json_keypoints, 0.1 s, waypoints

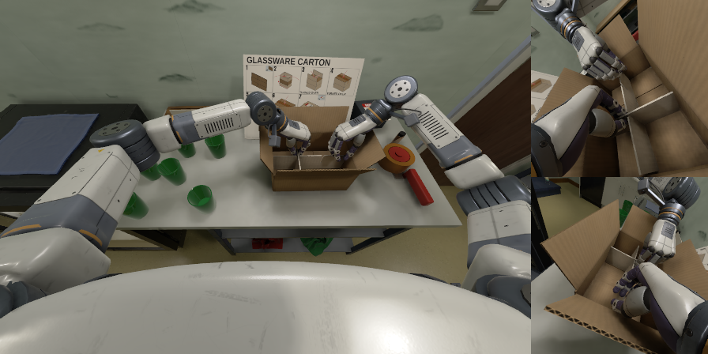R 495 -255 96, -24 0 -97, -2 100 1, 10, tips 15 34 124, 21 59 125, 4 59 125, -12 60 122, -28 62 109. L 529 -112 78, 2 -11 -99, -15 98 -11, 0, tips 15 -39 125, 25 -51 126, 6 -54 125, -10 -43 56, -22 -42 51. Base. Head 0 57. Camera 120 0 556, 54 0 -84, 0 -100 0
{"right": {"points": [523.8, -255.2, 212.0, 495.1, -270.2, 95.5, 494.5, -240.2, 95.7], "thumb": [14.9, 34.1, 124.4], "index": [21.4, 59.0, 125.4], "middle": [4.0, 59.4, 124.8], "ring": [-12.5, 59.8, 121.8], "little": [-27.8, 62.1, 109.2]}, "left": {"points": [527.1, -99.2, 196.9, 527.8, -102.2, 76.5, 530.8, -121.9, 78.7], "thumb": [14.9, -39.3, 124.5], "index": [24.6, -51.1, 125.9], "middle": [6.1, -53.8, 125.5], "ring": [-9.8, -43.1, 56.1], "little": [-21.9, -42.2, 50.7]}, "base": [0.0, 0.0, 0.000], "head": [0.000, 1.000]}

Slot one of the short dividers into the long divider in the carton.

{"right": {"points": [523.6, -255.4, 212.2, 494.9, -270.5, 95.7, 494.2, -240.4, 95.8], "thumb": [15.1, 33.8, 124.0], "index": [21.4, 59.2, 125.5], "middle": [4.0, 59.5, 124.9], "ring": [-12.4, 59.8, 121.7], "little": [-27.5, 62.6, 109.1]}, "left": {"points": [526.0, -99.6, 191.9, 527.4, -102.7, 71.5, 530.4, -122.4, 73.8], "thumb": [16.4, -47.3, 122.0], "index": [23.1, -47.0, 124.4], "middle": [6.1, -50.8, 124.0], "ring": [-10.0, -42.9, 56.0], "little": [-21.3, -41.3, 51.0]}, "base": [0.0, -0.1, 0.000], "head": [0.013, 0.996]}
